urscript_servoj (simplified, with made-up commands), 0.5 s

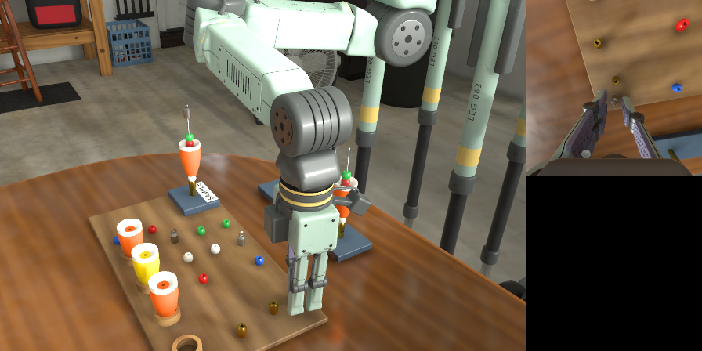R joints 20 98 -95 101 -83 84 -81, 667 259 799, 0 -1 -100, -31 -95 0, 24. Torso joints 610. Base. Camera 1004 630 1258, -52 -70 -49, -80 59 1
servoj([0.3471, 1.7177, -1.6510, 1.7677, -1.4452, 1.4688, -1.4221])
rq_move(204)
set_torso([0.610])
set_base([0.000, 0.000, 0.0000])

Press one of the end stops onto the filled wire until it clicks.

servoj([0.3469, 1.7047, -1.6664, 1.7699, -1.4617, 1.4544, -1.4201])
set_base([0.000, 0.000, -0.0001])
